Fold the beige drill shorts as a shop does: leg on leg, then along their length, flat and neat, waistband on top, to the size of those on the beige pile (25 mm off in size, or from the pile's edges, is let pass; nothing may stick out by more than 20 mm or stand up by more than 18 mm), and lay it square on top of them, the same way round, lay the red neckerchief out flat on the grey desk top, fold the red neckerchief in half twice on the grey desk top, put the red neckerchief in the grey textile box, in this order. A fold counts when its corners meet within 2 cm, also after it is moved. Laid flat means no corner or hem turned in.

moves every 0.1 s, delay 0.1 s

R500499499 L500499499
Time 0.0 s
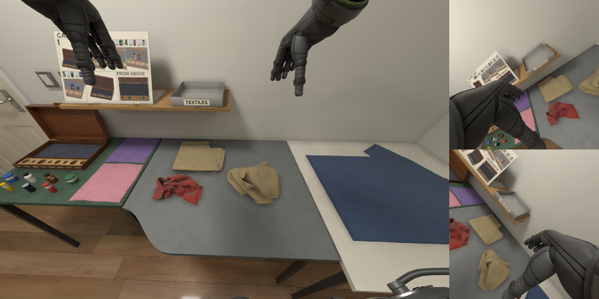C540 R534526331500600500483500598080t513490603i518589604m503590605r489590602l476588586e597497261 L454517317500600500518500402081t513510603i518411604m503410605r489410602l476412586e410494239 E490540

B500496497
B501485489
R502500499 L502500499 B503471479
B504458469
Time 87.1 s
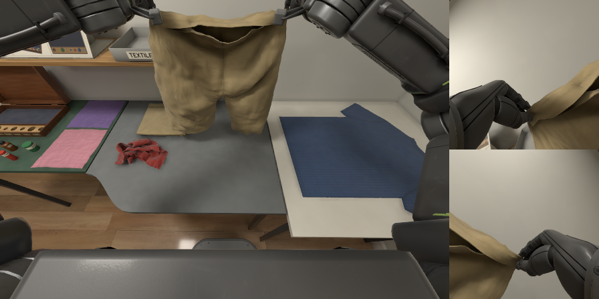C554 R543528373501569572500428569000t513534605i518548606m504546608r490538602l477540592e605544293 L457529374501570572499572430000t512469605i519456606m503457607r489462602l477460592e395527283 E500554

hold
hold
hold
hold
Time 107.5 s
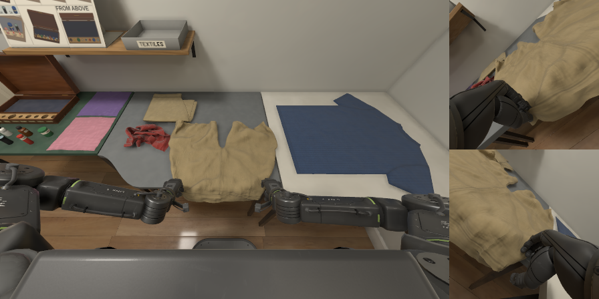C554 R545656304500600505501495600040t513513604i518566605m504566605r489566602l477567592e616590265 L457656305501600505500505400000t512469605i519456606m503457607r489462602l477460592e390577277 E500554

hold
hold
hold
hold
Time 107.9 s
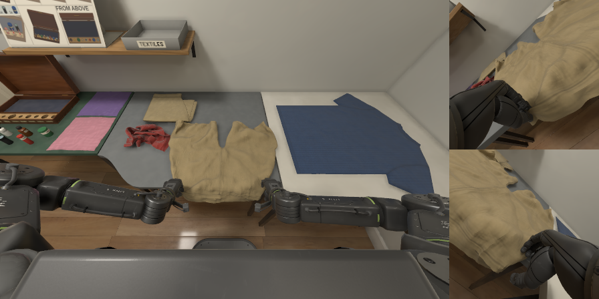C554 R545656304500600505501495600040t513513604i518566605m504566605r489566602l477567592e616590265 L457656305501600505500505400000t512469605i519456606m503457607r489462602l477460592e390577277 E500554

hold
R501488500500498501500
R504477501500496501500
R507468502501495500500
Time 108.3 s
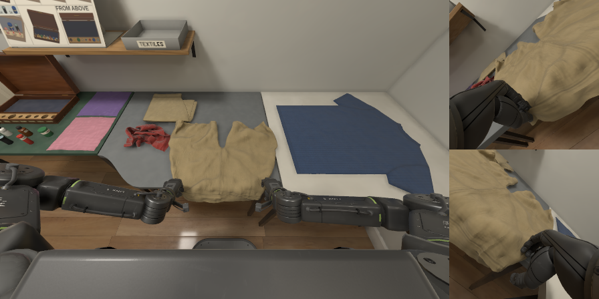C554 R545654304500600505499495600040t513513604i518566605m504566605r489566602l477567592e616589264 L457656305501600505500505400000t512469605i519456606m503457607r489462602l477460592e390577277 E500554

R509466503501496500500 L500499499
R511465506501496500500
R513464509502497500500
R516464512504497500500
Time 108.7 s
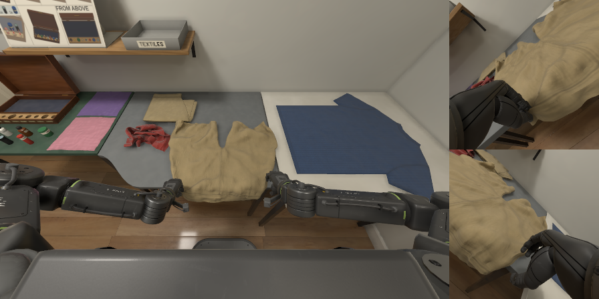C554 R548642306499600506494494600040t513513604i518566605m504566605r489566602l477567592e621582262 L457656305501600505500505400000t512469605i519456606m503457607r489462602l477460592e390577277 E500554

R518465515506497501500
R520468518507498501500
R521471519507498501500
R520474519507499500500
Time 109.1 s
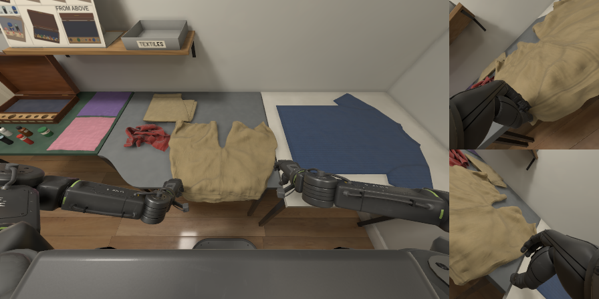C554 R555630312498599512491487599040t513513604i518566605m504566605r489566602l477567592e626572258 L457656305501600505500505400000t512469605i519456606m503457607r489462602l477460592e390577277 E500554

R519477517507500500500
R513485511505500500500
hold
hold
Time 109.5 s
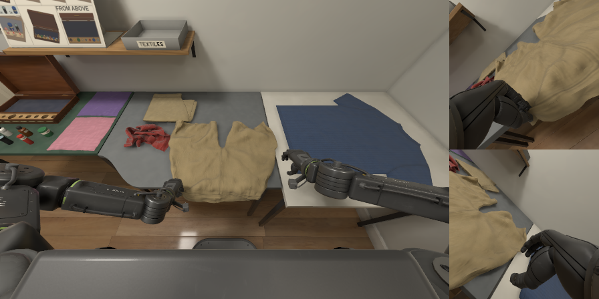C554 R561623318498598519490481598040t513513604i518566605m504566605r489566602l477567592e629565252 L457656305501600505500505400000t512469605i519456606m503457607r489462602l477460592e390577277 E500554

hold
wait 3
L501500500 B500500502
L501500500500501500500 B500500503
L502499501 B500499505
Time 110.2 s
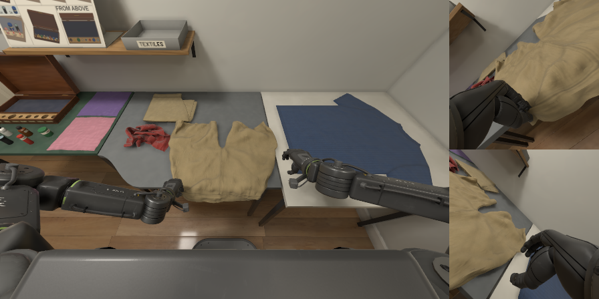C554 R561623318498598520490480598040t513513604i518566605m504566605r489566602l477567592e629565252 L457656305501600505500505400000t512469605i519456606m503457607r489462602l477460592e390577278 E500554

L503499501500502500500 B501499506
L505499501 B501499507
L505500501500502500500 B501500508
L505500501500502500500 B501499509
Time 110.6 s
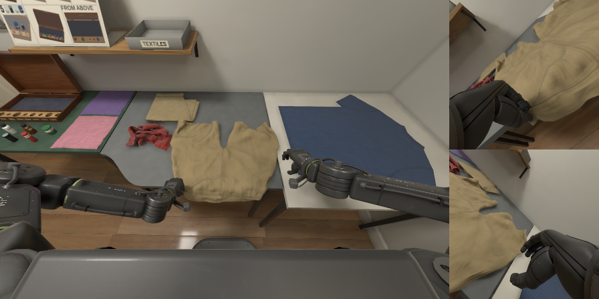C554 R561623318498598520490480598040t513513604i518566605m504566605r489566602l477567592e629565253 L458656306501600505498505400000t512469605i519456606m503457607r489462602l477460592e390577278 E500554

L505500501500503500500 B501499510
L507499502500503500500 B501499511
L508499503500503500500 B501499513
L508500503500503500500 B501498514
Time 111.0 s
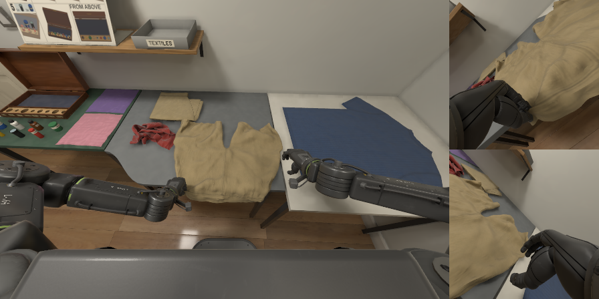C554 R561623318498598520490480598040t513513604i518566605m504566605r489566602l477567592e629565253 L460656306501600505494505400000t512469605i519456606m503457607r489462602l477460592e391577280 E500554

L508500503500503500500 B501498515
L509500503500504500500 B501499516
L510499503500504500500 B501499517
L511499503500504500500 B501498517
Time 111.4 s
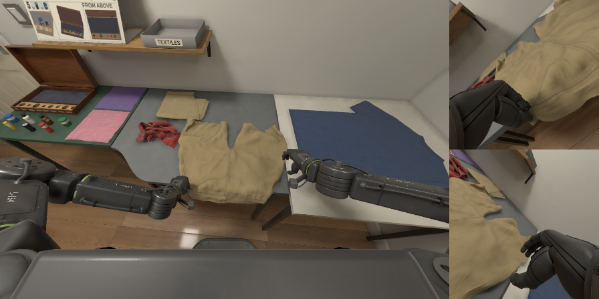C554 R561623318498598520490480598040t513513604i518566605m504566605r489566602l477567592e629565252 L463656308501600505491505401000t512469605i519456606m503457607r489462602l477460592e393578282 E500554

L512499503500504500500 B502498518
L513500503500505500500 B502498519
L513500503500505500500 B502498520
L512500503500505500500 B502498521
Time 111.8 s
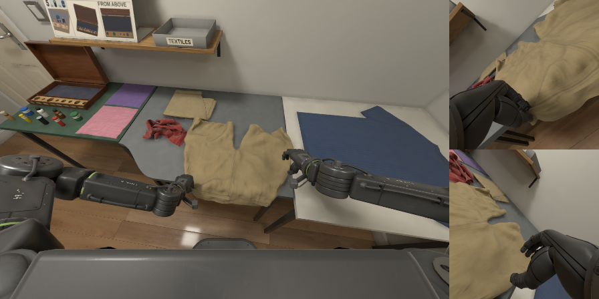C554 R561623318498598520490480598040t513513604i518566605m504566605r489566602l477567592e629565252 L467656309501600505486505401000t512469605i519456606m503457607r489462602l477460592e396579284 E500554

L513499503500505500500 B502498522
L514499503500506500500e510499510 B502498523
L515499502500506500500e510499511 B502498523
L515499502500506500500e511499511 B502498523
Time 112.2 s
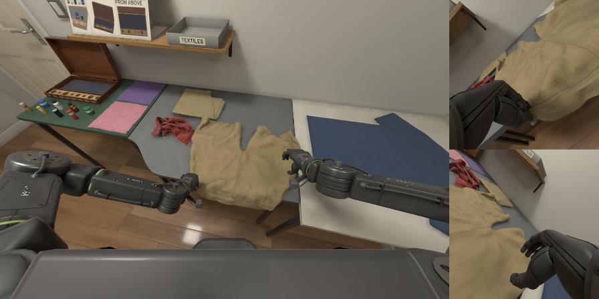C554 R561623318498598520490480598040t513513604i518566605m504566605r489566602l477567592e629565253 L473656310501600505478505403000t512469605i519456606m503457607r489462602l477460592e399579287 E500554

L515500502500506499500e510500509 B502498523
L515499502500506499500 B502497524
L515500502500506500500 B502497525
L516499502500506500500 B502498525
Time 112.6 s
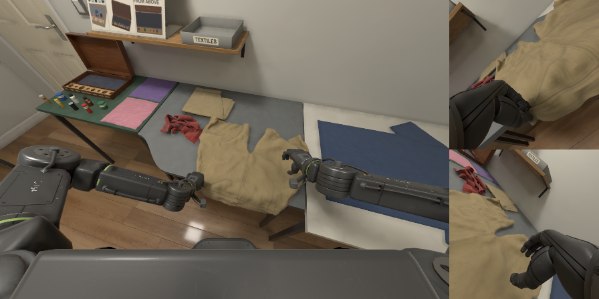C554 R561623318498598520490480598040t513513604i518566605m504566605r489566602l477567592e629565252 L477656311502600505472505404000t512469605i519456606m503457607r489462602l477460592e402579290 E500554

L516499502500506500500 B502498525
L516499501500506500500 B502498525
L516500500500506500500 B502497525
L517500500500506500500 B502497525
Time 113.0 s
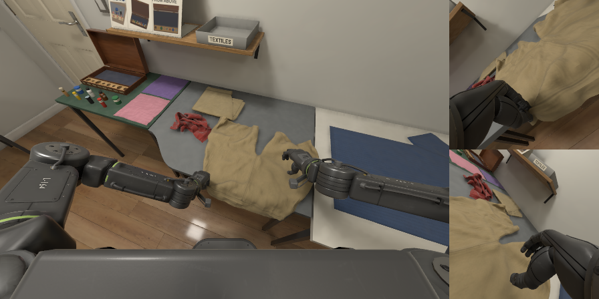C554 R561623318498598520490480598040t513513604i518566605m504566605r489566602l477567592e629565252 L483656312502600505465505406000t512469605i519456606m503457607r489462602l477460592e406580293 E500554

L517500500500506500500e513499510 B502497525
L517499500500506500500 B502498525
L516499499500506499500 B502498525
L515499499500506499500 B502498525
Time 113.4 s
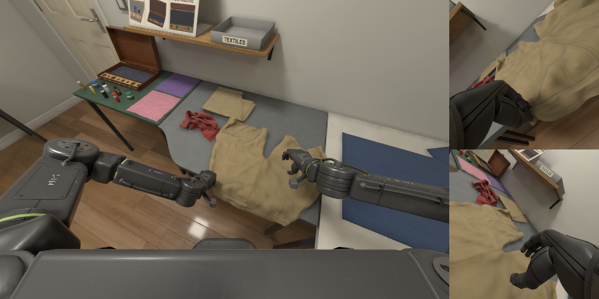C554 R561623318498598520490480598040t513513604i518566605m504566605r489566602l477567592e629565252 L489656312502600505458505409000t512469605i519456606m503457607r489462602l477460592e411580296 E500554

L515499498500506500500 B502498524
L515499498500506500500 B502498524
L515500498500506500500 B502497524
L515500498500505500500 B502497523
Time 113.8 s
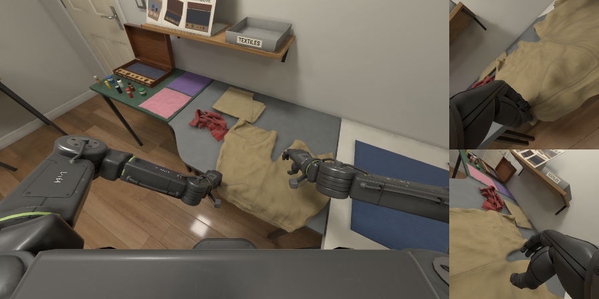C554 R561623318498598520490480598040t513513604i518566605m504566605r489566602l477567592e629565252 L495656312502600504452505413000t512469605i519456606m503457607r489462602l477460592e415580299 E500554

L515500498500505500500e514498508 B502498522
L514499497500505500500 B502498522
L513499497500505500500 B502498521
L513499497500505500500 B502498520
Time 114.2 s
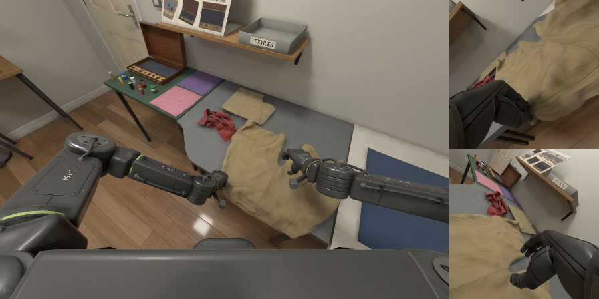C554 R561623318498598520490480598040t513513604i518566605m504566605r489566602l477567592e629565252 L501656312503600504446505416000t512469605i519456606m503457607r489462602l477460592e419580301 E500554

L513499498500505500500 B502498519
L512499497500505499500 B501498519
L511499497500505499500 B501498518
R499499499 L510499496500504500500 B501499517
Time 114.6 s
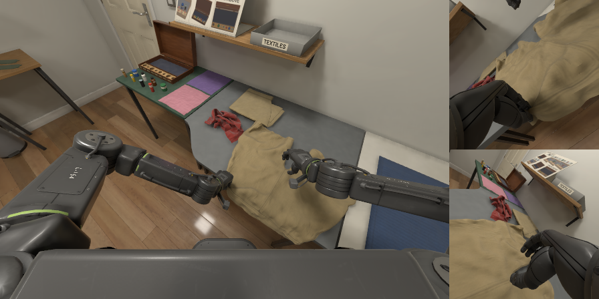C554 R561623318498598520490480598040t513513604i518566605m504566605r489566602l477567592e629565252 L505656311503600504441505419000t512469605i519456606m503457607r489462602l477460592e423580302 E500554

L510500497500504500500 B502499516
L509500497500504500500 B502499515
L508500497500504500500 B501498514
L508499497500503500500 B501498513
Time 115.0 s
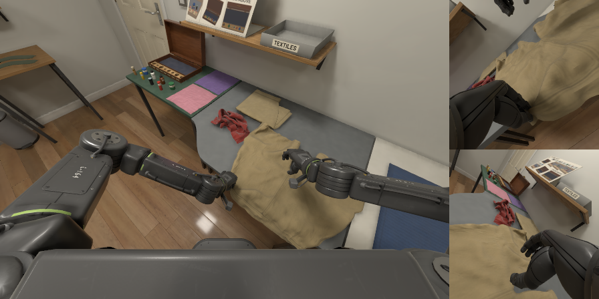C554 R561623318498598520490480598040t513513604i518566605m504566605r489566602l477567592e629565252 L509656310503600504437505423000t512469605i519456606m503457607r489462602l477460592e425581303 E500554

L507499497500503500500 B501499512
L507499497 B501499511
L505499498500502500500 B501499510
L505499498500502500500 B501499509
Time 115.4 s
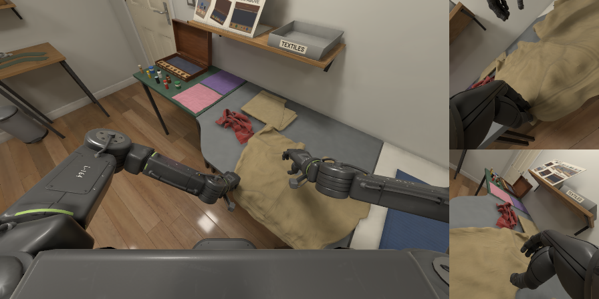C554 R561623318498598520490480598040t513513604i518566605m504566605r489566602l477567592e629565252 L512656309503600504434505425000t512469605i519456606m503457607r489462602l477460592e427581304 E500554

L504500498500502500500e505497503 B500499507
L503500498 B500499506
L502499498500501500500 B500500505
L502499498500501500500
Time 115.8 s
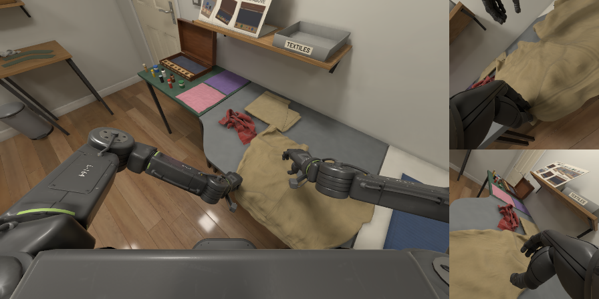C554 R561623318498598520490480598040t513513604i518566605m504566605r489566602l477567592e629565252 L514656309503600504432505426000t512469605i519456606m503457607r489462602l477460592e429580305 E500554

B500500502
hold
hold
hold
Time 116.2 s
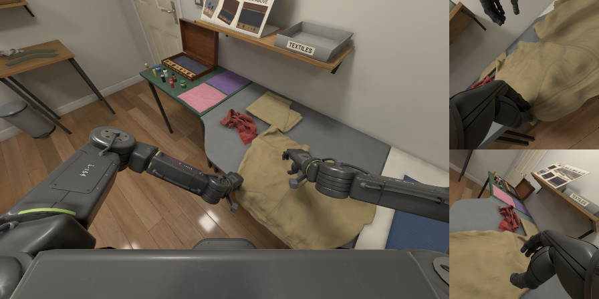C554 R561623318498598520490480598040t513513604i518566605m504566605r489566602l477567592e629565252 L515656309503600503432505427000t512469605i519456606m503457607r489462602l477460592e430580305 E500554

hold
hold
hold
E498501
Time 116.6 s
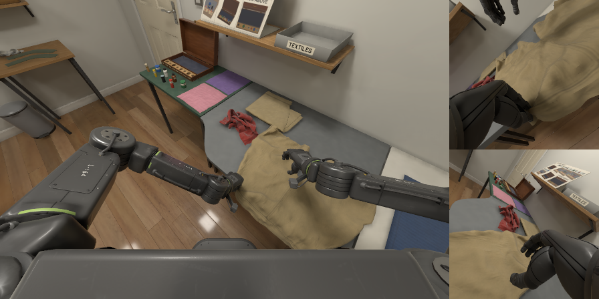C554 R561623318498598520490480598040t513513604i518566605m504566605r489566602l477567592e629565252 L515656309503600503432505427000t512469605i519456606m503457607r489462602l477460592e430580305 E500554

E484501
E456500
E422500
E394500
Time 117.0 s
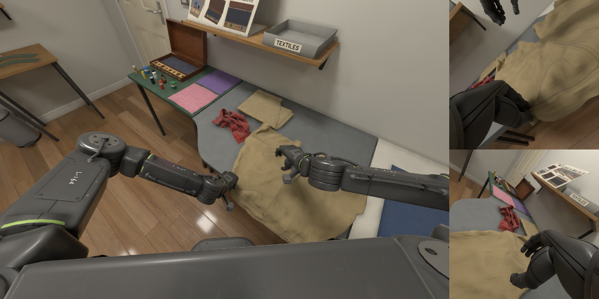C555 R552623323496598519481480596040t513513604i518566605m504566605r489566602l477567592e626565265 L507656309503600504440505420000t512469605i519456606m503457607r489462602l477460592e423580297 E494554

E381500
E386500
E410500
E445500
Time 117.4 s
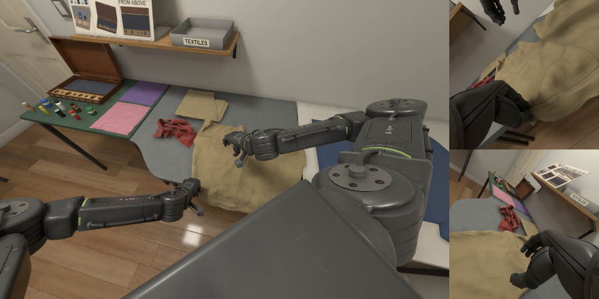C555 R503623336487598515438480576040t513513604i518566605m504566605r489566602l477567592e596565318 L470656302501600505483505402000t512469605i519456606m503457607r489462602l477460592e401580253 E467554

hold
hold
hold
hold
